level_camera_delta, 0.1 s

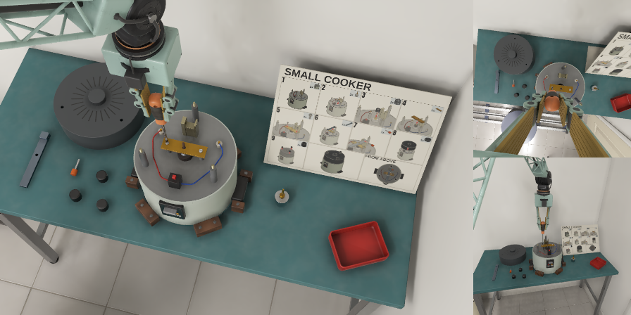R -165 1017 613, 0 100 2, 97 0 -25, 32. Base. Camera 2141, 0 90 44, 100 0 0

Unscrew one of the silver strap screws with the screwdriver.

R499500500500540500469 B500500500
